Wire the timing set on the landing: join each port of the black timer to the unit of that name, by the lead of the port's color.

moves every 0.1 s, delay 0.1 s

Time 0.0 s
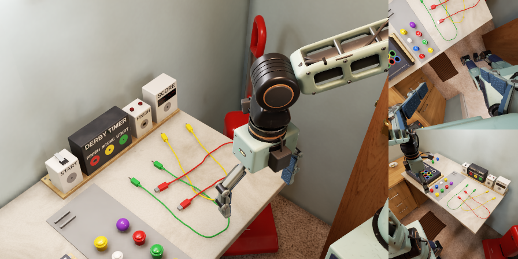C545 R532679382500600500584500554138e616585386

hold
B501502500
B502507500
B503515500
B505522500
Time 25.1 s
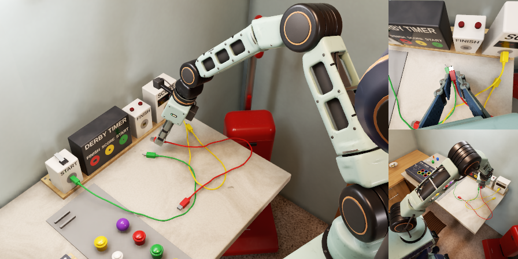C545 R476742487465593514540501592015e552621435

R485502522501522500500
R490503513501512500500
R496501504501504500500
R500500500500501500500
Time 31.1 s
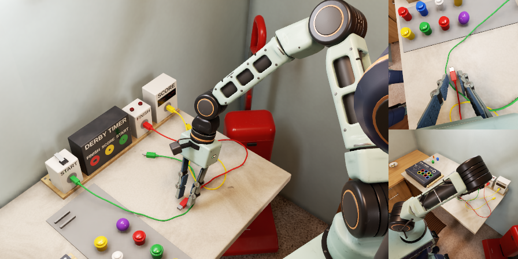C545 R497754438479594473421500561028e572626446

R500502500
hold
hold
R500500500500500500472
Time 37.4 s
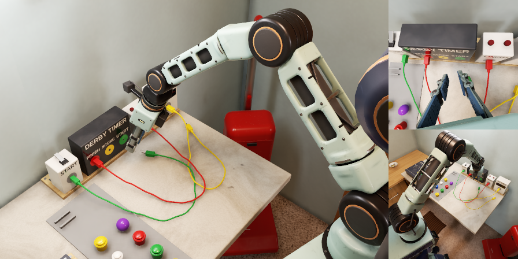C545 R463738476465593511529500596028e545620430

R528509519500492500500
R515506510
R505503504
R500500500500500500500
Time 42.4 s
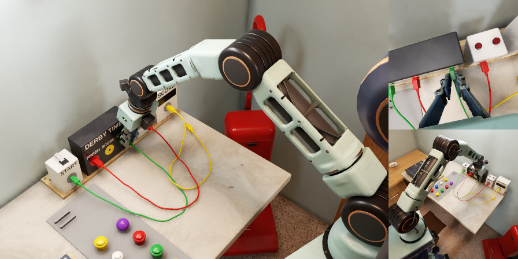C545 R453742482472593523564500577013e527627420

R501500499
hold
hold
R501500499500500500515
hold
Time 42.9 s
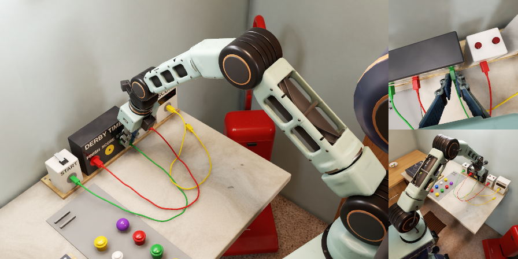C545 R453742482471593524564500577013e527626419

hold
R500499500
hold
hold
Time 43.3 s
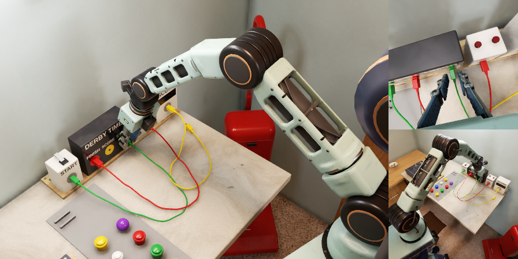C545 R453742481471593524564500577028e527626419

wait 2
R508487499
R517475500500502500500
R531480511500505500500
R541495523499507499500
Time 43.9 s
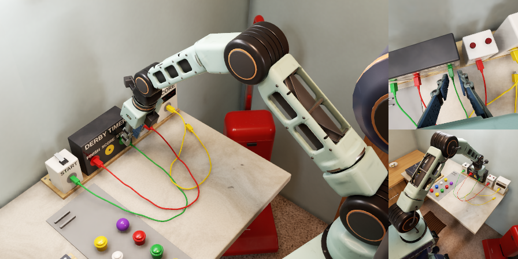C545 R458735482471593525565500576028e533619418

R546503531499509500500
R547503532500509500500
R546502530500509500500
R546503530500509500500
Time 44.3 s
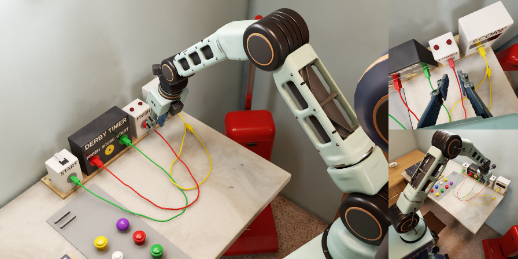C545 R478736495475593527574500567028e541617424

R545506530500509500500
R544509529500508499500
R538510525500506499500
R530509520500505500500
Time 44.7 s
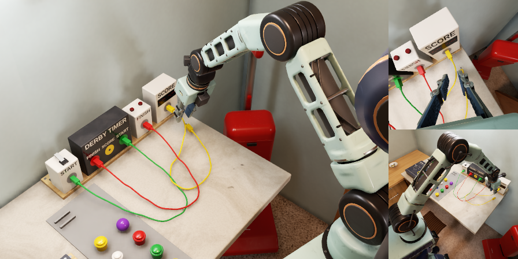C545 R497739508479593530582500557028e549618431

R516505511
R505502504
hold
hold
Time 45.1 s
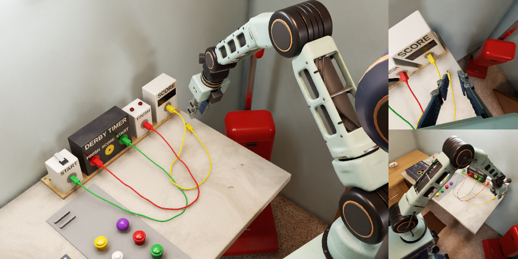C545 R503741512479593531584501554028e551619433

R498509500501499500500
R496518499
R495521498500499499500
R494519497
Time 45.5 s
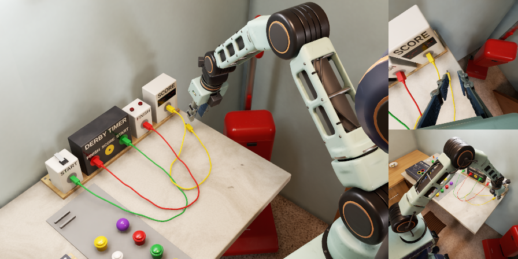C545 R502746512479593531583500555028e548622435

R492514494
R490510492
R493508495
R497509497
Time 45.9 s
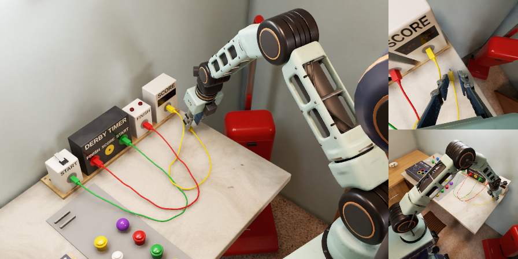C545 R499752509480593531583500556028e545625435

R499507500
R500504500
hold
hold
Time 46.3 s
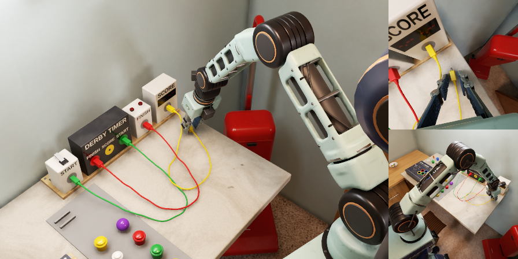C545 R498754509480593531583500556028e544627435

R500500500500500500472
hold
hold
hold
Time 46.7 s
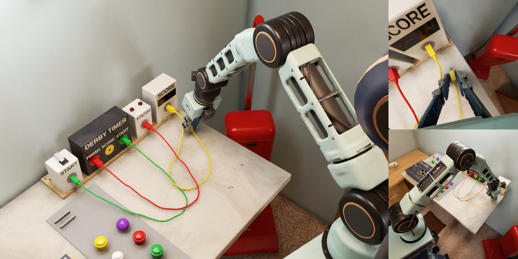C545 R498754509480593531583500556013e544627435

hold
hold
hold
hold
R502484501500499501500
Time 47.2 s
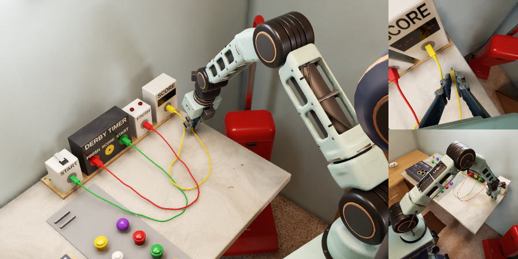C545 R498754509480593531583500556013e544627435

R502467500
R495462488500497500500
R485470473500495499500
R477482460500494499500
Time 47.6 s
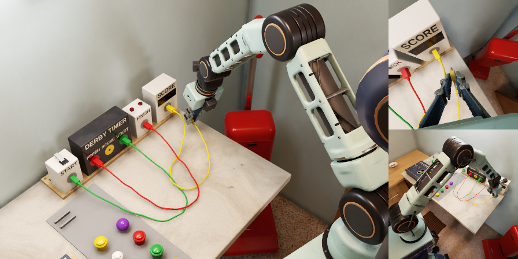C545 R497742506478593531581500558013e547617428

R475493453500494500500
R472498451500493500500
R470499454500493500500
R464499459499494500500
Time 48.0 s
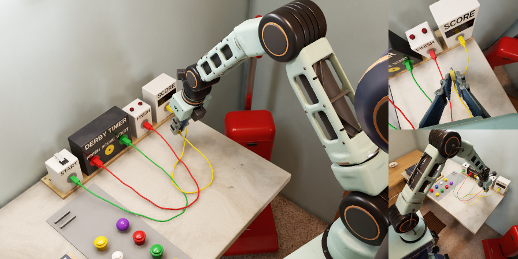C545 R486738485475592529575499566013e542611417

R459498464499494500500
R456499465499493500500
R455499468500493501500
R456503476500494501500
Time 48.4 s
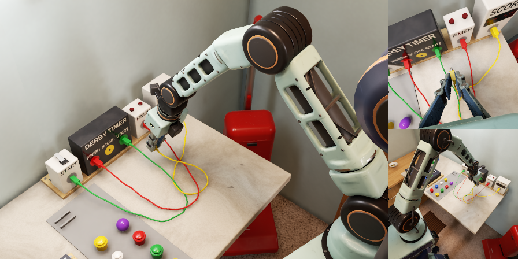C545 R468738469473593526568500573013e533613409

R458508486500495501500
R465513499500496501500
R475515508
R488510509
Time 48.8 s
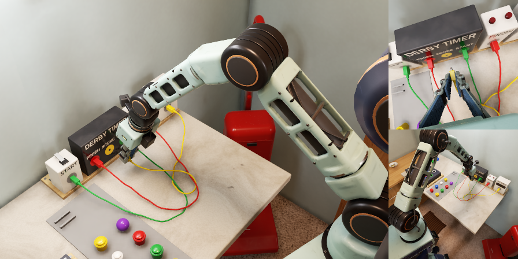C545 R451742465471593524563500578013e525621410

R497503504
hold
R500499500
hold
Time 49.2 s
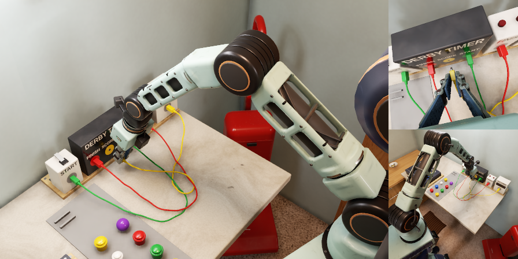C545 R449743466470592524563500578013e524622411

R498497501500500499500
R495495503
R492497506
R491500508
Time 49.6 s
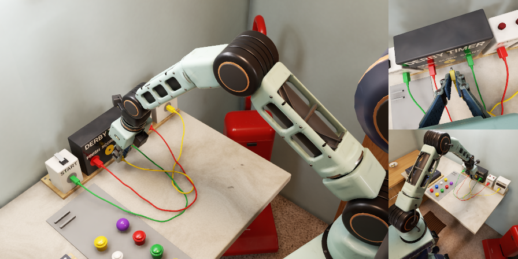C545 R448742467471593524563500578013e523624411

R491500509
R491500508
R491500507
R490499508
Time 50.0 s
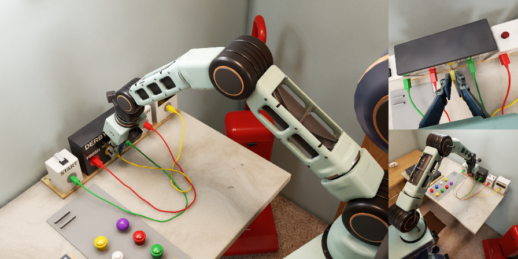C545 R444742470472593523563500578013e522627412

R489500509
R489500509
R491500507501500502500
R492500506
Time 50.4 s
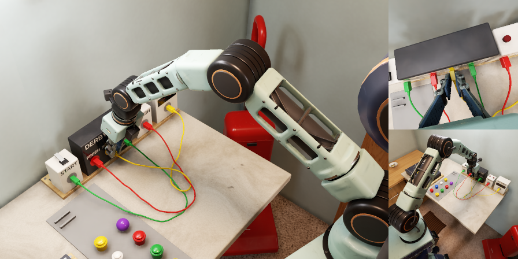C545 R443742471472593523563500578013e521629413

R496500503
R500500499
R501500499
R501499499
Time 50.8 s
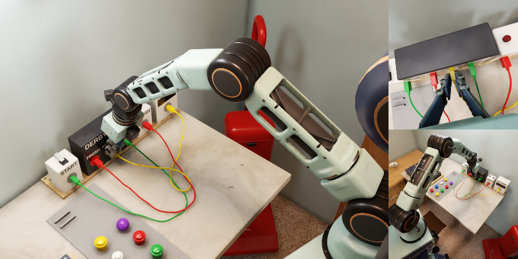C545 R443742471471593524563500577013e522627413

hold
hold
R501499499500500500515
hold
hold
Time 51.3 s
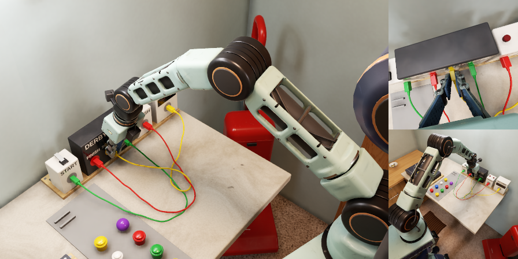C545 R444742471471593524563500577015e522627413

hold
hold
hold
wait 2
R505485495
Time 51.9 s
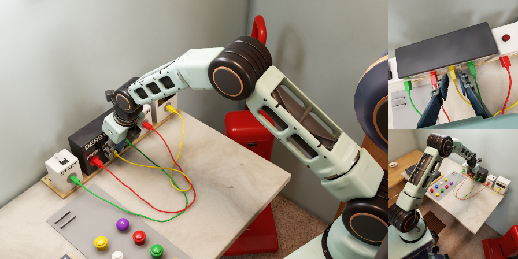C545 R444742471471593524563500578028e522627412

R512469490500500500512
R521461483
R527462478500500499521
R530462475
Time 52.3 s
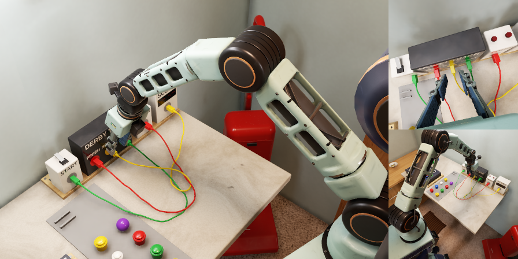C545 R450729466470592524563500577042e531613406

R531464474500500499514
R526470477
R520476482
R512487491
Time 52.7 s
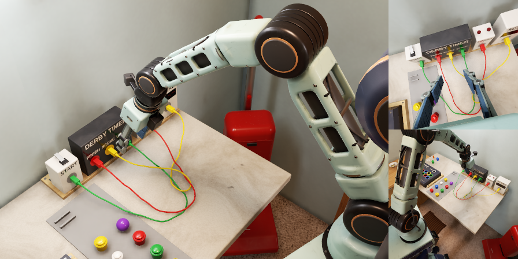C545 R463715455471592524563500578060e543600396

hold
hold
R499500500
hold
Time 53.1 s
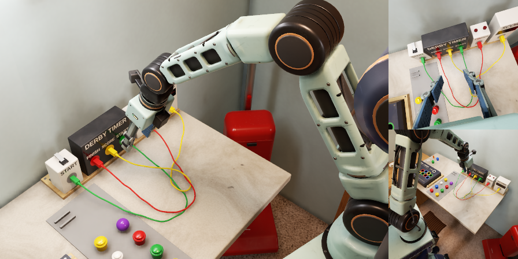C545 R464713454471593524563500577060e544599396

hold
hold
hold
hold
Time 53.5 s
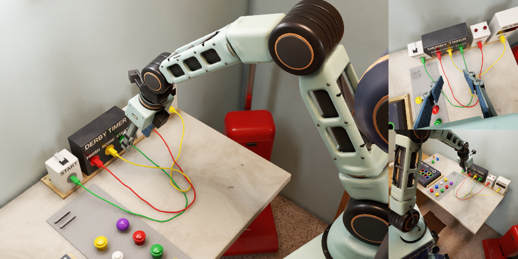C545 R464713454471593524563500577060e544599396

hold
hold
hold
hold
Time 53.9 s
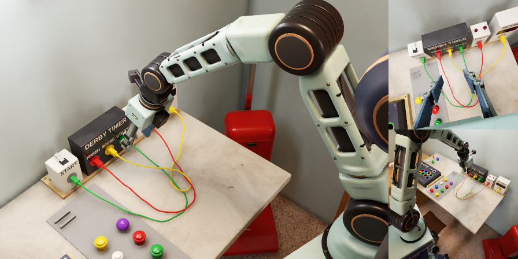C545 R464713454471593524563500577060e544599396

done
